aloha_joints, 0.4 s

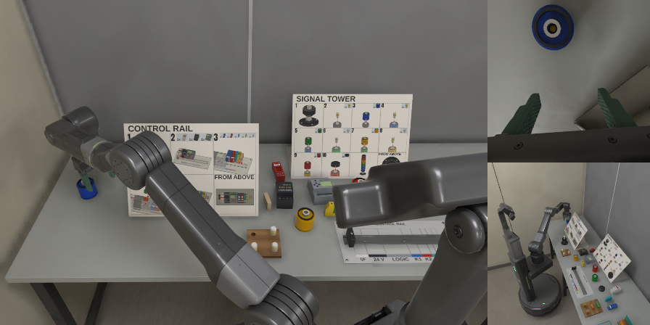R joints -26 67 28 0 85 0, 748 256 101, 0 0 -100, 43 -90 0, 74. Torso joints 375. Base. Camera -250 243 918, 69 -35 -64, -45 -89 0
[-0.447, 1.173, 0.491, 0.000, 1.478, 0.005, 0.67, 0.375, 0.000, 0.000, 0.000]

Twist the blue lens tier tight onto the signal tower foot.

[-0.447, 1.172, 0.492, 0.000, 1.478, 0.005, 0.67, 0.375, 0.042, 0.057, 0.002]
